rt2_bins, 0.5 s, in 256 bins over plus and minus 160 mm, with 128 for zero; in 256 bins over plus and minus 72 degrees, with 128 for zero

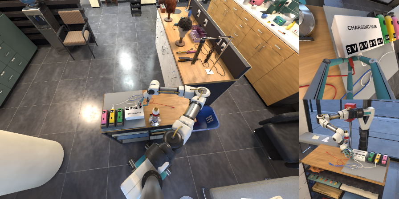R 475 -311 44, 14 50 -86, 96 15 24, 0, tips 0 -2 200, 7 5 199, -2 5 201. Base. Head -42 60. Camera 49 -56 1027, 37 -33 -87, -67 -74 0

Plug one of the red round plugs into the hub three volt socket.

0 128 128 127 128 128 128 202 128 133 126 123 125 125 134 125 124 128 128 128 128 128
